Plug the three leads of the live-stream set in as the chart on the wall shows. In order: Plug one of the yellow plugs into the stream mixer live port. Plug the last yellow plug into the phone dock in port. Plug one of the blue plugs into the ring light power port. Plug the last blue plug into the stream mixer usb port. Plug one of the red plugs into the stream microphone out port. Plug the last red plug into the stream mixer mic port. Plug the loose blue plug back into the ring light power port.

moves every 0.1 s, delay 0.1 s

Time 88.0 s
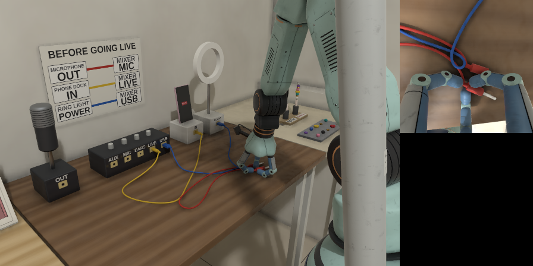C522 R544623471493598521596500529013t500486629i513506629m487506629e559484421

Rt500504499i492497497
Rt500505498i492497496m508496496
Rt500505498i491496495m509496495
Rt500506498
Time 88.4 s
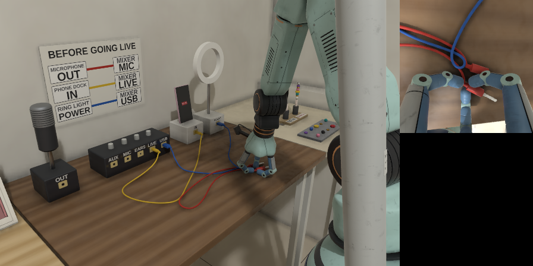C522 R544622471493598521596500529012t500486630i512506630m487506630e559484421

Rm510496495
R500499500i491496495
R498494498497499500500t500506497
R497488496493497498500i490495494m510495494
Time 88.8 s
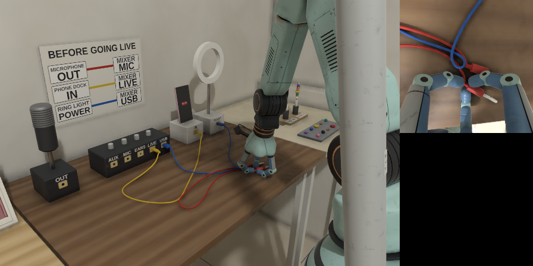C522 R543622471493598521596500529011t500487631i512506631m488506631e559484421

R493483489489492496500m511495494
R487479480486487494500t500506496
R479482468488481495500i490495493m511495493
R471489456494476497500t500507496i489495493
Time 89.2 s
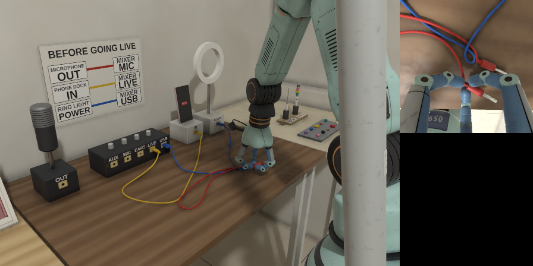C522 R539614464498600504590500543010t500488631i512506632m488506632e560481414

R463494454498473499500
R454497460499471500500
R448499470499471500500
R442499475498471501500
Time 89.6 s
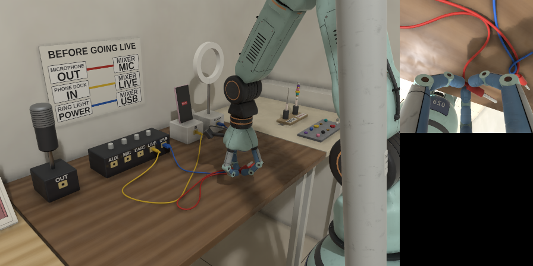C522 R522612446500600501565499576010t500488632i512506632m488506632e557480409

R440499478498472501500
R440500479499473501500
R440500479499473501500
R439500479499472501500
